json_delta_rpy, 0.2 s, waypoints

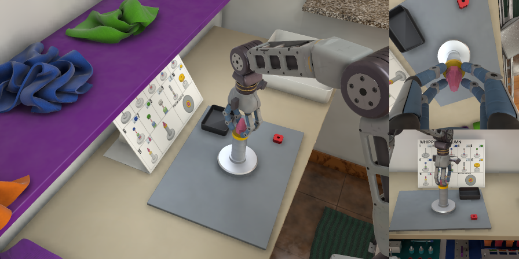R 690 -403 1019, -1 1 -100, -83 56 1, 27, tips 18 -21 146, 18 21 146, -18 22 147, -18 -21 146. Base. Camera 669 422 1821, 14 -69 -71, -98 -19 -1

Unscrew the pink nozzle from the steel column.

{"arm": {"position": {"x": 0.0, "y": 0.0, "z": -1.1}, "rotation": {"roll": 0.0, "pitch": 0.0, "yaw": 0.3}, "grip": 0.20, "thumb": {"thumb_x": 0.0, "thumb_y": 1.5, "thumb_z": 0.0}, "index": {"index_x": 0.0, "index_y": -1.6, "index_z": 0.0}, "middle": {"middle_x": 0.0, "middle_y": -1.6, "middle_z": 0.0}, "ring": {"ring_x": 0.0, "ring_y": 1.6, "ring_z": 0.0}}, "base": {"forward": 0.0, "left": -0.1, "turn_left": 0.0}}
